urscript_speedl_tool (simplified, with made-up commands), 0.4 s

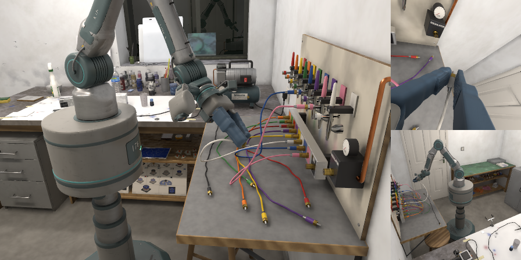R 102 301 651, 50 54 -68, -62 -32 -71, 12. Base. Camera 1363, -2 38 92, 100 4 0

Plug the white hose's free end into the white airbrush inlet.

speedl(in_tool([0.189, -0.171, -0.017, 0.67, 0.34, -0.60]), a=5)
rq_move(232)
set_base([0.000, 0.000, 0.000])
